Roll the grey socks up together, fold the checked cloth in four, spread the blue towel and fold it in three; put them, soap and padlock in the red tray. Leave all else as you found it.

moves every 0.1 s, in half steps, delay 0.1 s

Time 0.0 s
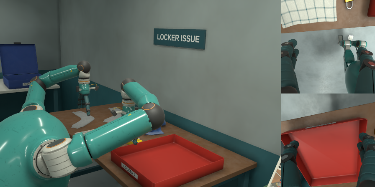C513 R490621547500600500454500589126t500425646i512574647m488574647e512574478 L427611613501600499545499411126t500575645i512426647m488426647e358581628

hold
R500492500e502508506 L500494500
R500476500e506520511 L499478498e501486502
R499458498502500499500e504518515 L499460498500500497500e501476502
R497448500e498508517 L499448498e503466500
R498454501e494496515 L499454498e502460499
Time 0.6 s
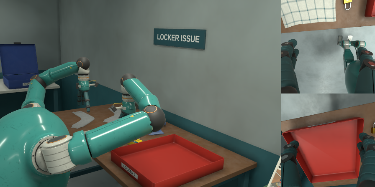C513 R490614547500600501454499589126t500425646i512574647m488574647e513577479 L426604613502600500545499411126t500575645i512426647m488426647e359578628

R500464500e492490509 L500464500e498458497
R500468500e492490506 L503468500e495454496
R500478500e491496504 L503478500e492452493
R501496502498500501500e492510506 L503494500500500503500e494464495
R503506500e496516505
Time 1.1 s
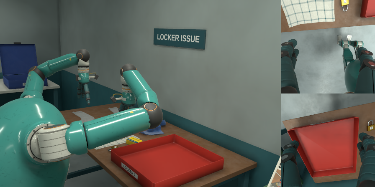C513 R489605547500600501454500589126t500425646i512574647m488574647e511575482 L426595613502600500545499411126t500575645i512426647m488426647e358566627

L501504502
R500498500
hold
hold
hold
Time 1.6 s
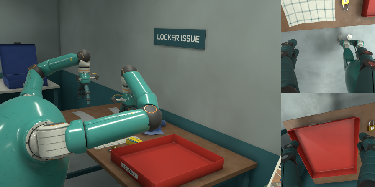C513 R490606547500600500454500589126t500425646i512574647m488574647e510578483 L427596613500600500545500411126t500575645i512426647m488426647e357564626

L501500502499500498500
L501502504498498497500
L502504509498496497500
L504504512498494497500
L507506515495492496500
L506508518494492495500
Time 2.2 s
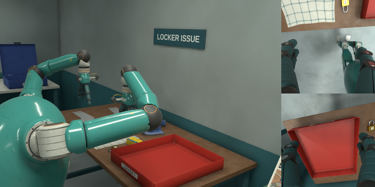C513 R490606547500600500454500589126t500425646i512574647m488574647e510577483 L427597614503600498547497412126t500575645i512426647m488426647e356565627

L507510520495492494500e495522506
L510512520495490494500e499524508
L513514520492490493500e499526508
L514518522491490492500e499528508
L518522524491490492500e500534510
